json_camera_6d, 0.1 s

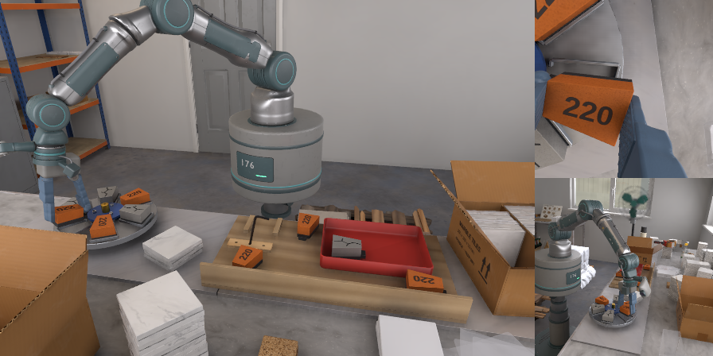R -517 90 899, -12 95 28, -66 14 -74, 66. Base. Camera 1353, -1 -91 -42
{"arm": {"position": [-0.517, 0.090, 0.899], "rotation": [0.746, 0.274, -0.608, -0.656, 0.137, -0.743], "gripper": 0.066}, "base": [0.000, 0.000, 0.000]}

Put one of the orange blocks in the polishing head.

{"arm": {"position": [-0.514, 0.090, 0.897], "rotation": [0.746, 0.273, -0.607, -0.655, 0.139, -0.742], "gripper": 0.056}, "base": [0.000, 0.000, 0.000]}
